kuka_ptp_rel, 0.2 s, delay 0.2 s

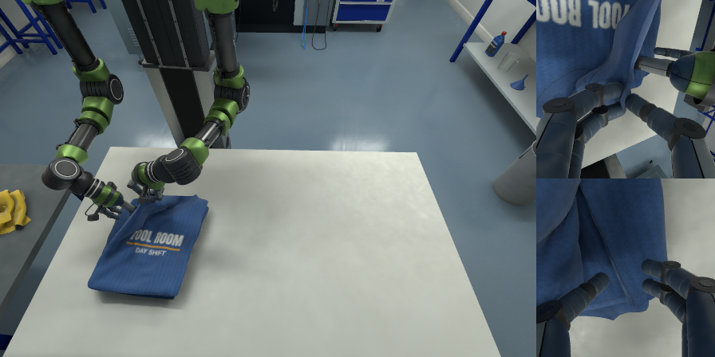R joints -6 -8 100 41 -87 95, 406 -111 883, 0 2 -100, 0 -100 -2, 34, tips 0 -26 146, 12 25 146, -12 25 146. L joints -11 -12 111 66 -84 103, 381 -2 991, 0 -46 -89, 0 -89 46, 0, tips 0 8 143, 12 -11 145, -12 -6 145. Torso joints 768. Base. Camera 766 426 1677, -58 -6 -81, -11 99 0

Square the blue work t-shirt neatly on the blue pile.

R: PTP_REL {A1 -0.71, A2 0.20, A3 -1.15, A4 -0.98, A5 1.04, A6 0.13}
R: GRIP(34.0)
L: PTP_REL {A1 0.07, A2 0.02, A3 0.01, A4 0.01, A5 -0.07, A6 0.00}
